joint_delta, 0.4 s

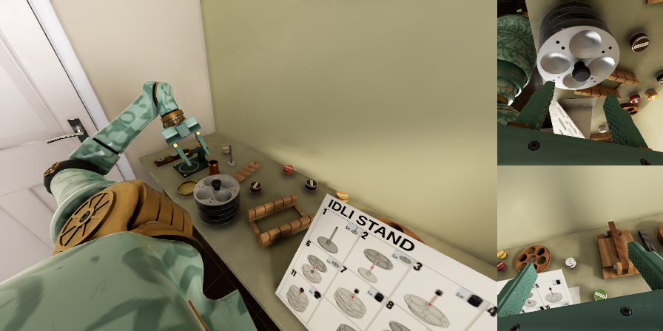R joints 30 110 19 135 -105 64 28, 440 -296 454, 85 18 -50, 22 -98 1, 110. L joints -54 58 93 101 -125 141 27, 236 569 248, 27 -39 -88, 96 10 25, 60. Torso joints 283. Base. Head 59 34. Camera 134 76 537, 43 70 -56, 85 -52 0

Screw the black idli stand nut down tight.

done
